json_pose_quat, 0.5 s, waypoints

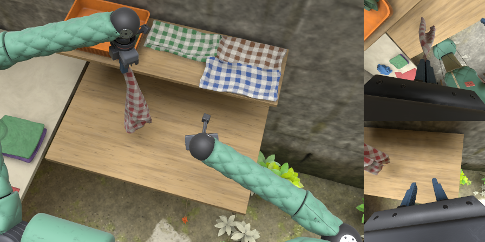R 627 -209 330, 53 13 -84, 33 -94 6, 40. L 691 82 562, -10 10 -99, -70 -71 0, 2. Base. Camera -19 -317 1705, 45 12 -89, 28 -96 1
{"right": {"position": [0.627, -0.209, 0.330], "rotation": [0.018, -0.944, -0.170, -0.283], "gripper": 0.040}, "left": {"position": [0.691, 0.082, 0.562], "rotation": [0.028, -0.923, 0.379, 0.066], "gripper": 0.002}, "base": [0.000, 0.000, 0.000]}

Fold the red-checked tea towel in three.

{"right": {"rotation": [0.018, -0.944, -0.170, -0.282]}, "left": {"position": [0.691, 0.083, 0.562], "rotation": [0.028, -0.923, 0.379, 0.065], "gripper": 0.001}}
